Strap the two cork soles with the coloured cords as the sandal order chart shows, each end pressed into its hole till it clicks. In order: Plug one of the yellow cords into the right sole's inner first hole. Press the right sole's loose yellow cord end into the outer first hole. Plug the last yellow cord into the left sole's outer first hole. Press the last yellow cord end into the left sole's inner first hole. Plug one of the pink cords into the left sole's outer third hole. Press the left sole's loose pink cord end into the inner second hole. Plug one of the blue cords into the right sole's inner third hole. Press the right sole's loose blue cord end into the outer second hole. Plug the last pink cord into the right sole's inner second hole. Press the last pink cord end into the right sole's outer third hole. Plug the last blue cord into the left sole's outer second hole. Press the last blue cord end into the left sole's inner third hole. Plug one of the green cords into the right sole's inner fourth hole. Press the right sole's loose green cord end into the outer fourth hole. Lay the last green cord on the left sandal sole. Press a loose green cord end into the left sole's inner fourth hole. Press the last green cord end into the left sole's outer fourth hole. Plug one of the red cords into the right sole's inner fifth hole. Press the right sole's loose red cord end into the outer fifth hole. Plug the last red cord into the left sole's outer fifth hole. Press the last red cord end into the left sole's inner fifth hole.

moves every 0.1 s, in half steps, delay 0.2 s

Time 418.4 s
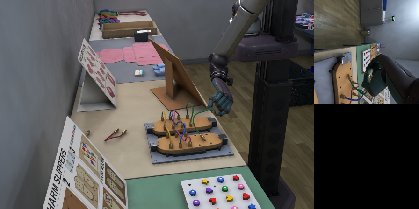C525 R544644527442570458559500419001t517535606i518556609m506545562r490543555l478542551e590527545

R430570509488508516500
R428556492491506512500
R434540483494504509500
R456522486497502505500t502508496
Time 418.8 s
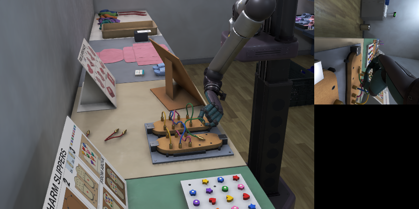C525 R534657530434562457555500416001t517535606i518556609m506545562r490543555l478542551e584547539

R477508493t502507496
Ri501493496
hold
hold
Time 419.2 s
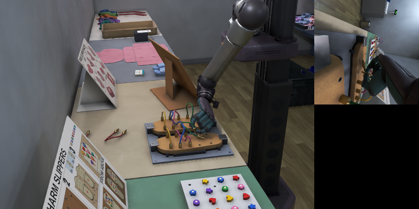C525 R527661528432559456554500416001t518535606i518556608m506545562r490543555l478542551e578554539

R498498508508492512500
R496498516517486522500
R497504524523480532500
R496508526525478533500
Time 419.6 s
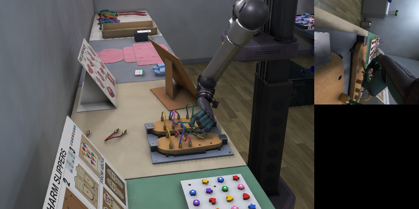C525 R526660528430557456556506418001t519535606i518556608m506545562r490543555l478542551e580554538

R497512522519482525500
R497512512512488517500
R503510495
R505506479
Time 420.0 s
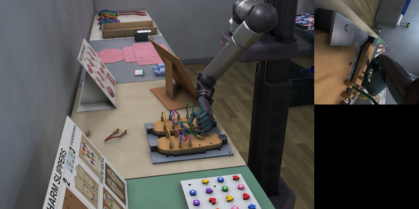C525 R525662531427551455562524425001t519535606i518556608m506545562r490543555l478542551e585557538

R510502467
R512500466
R516498467e527492500
R515496471498502498500e520488501
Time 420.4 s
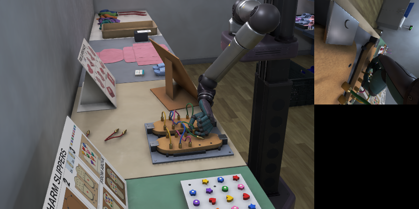C525 R526663527426550455563526427001t519535606i518556608m506545562r490543555l478542551e588557537

R507490485490508490500
R499486504480516479500
R493484521472522471500
R492486527470524469500
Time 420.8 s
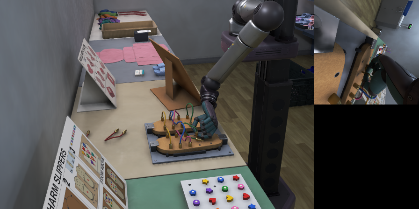C525 R528662523427551455562522425001t519535606i518556608m506545562r490543555l478542551e590556537

R496490519477516476500
hold
hold
R502500502
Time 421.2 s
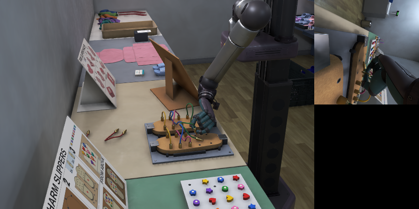C525 R527660527430556455554500416001t518535606i518556608m506545562r490543555l478542551e579555538

hold
hold
hold
hold
